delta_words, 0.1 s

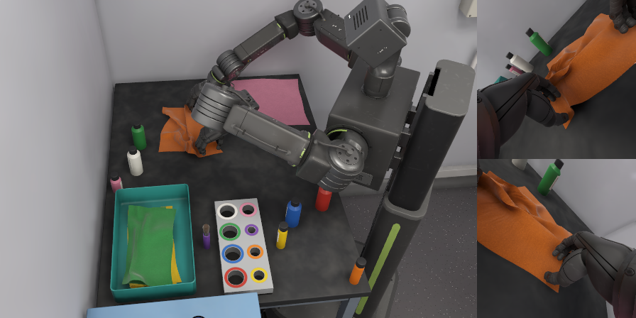R -98 1094 1246, -1 100 0, -99 -1 -12, 33, tips 13 17 104, 18 63 105, 4 62 105, -10 63 103, -23 65 92. L -58 1091 1069, 0 100 0, 99 0 12, 33, tips 12 -17 105, 18 -62 105, 3 -62 105, -10 -63 102, -23 -64 92. Base. Camera 1107, 2 73 68, 100 -3 0

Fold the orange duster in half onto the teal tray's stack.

R down 4 away 1 tipaway 0 open 1t500500500m500500500r500500500l500500500 L down 2t500500500i500500500m500500500r500500500l500500500
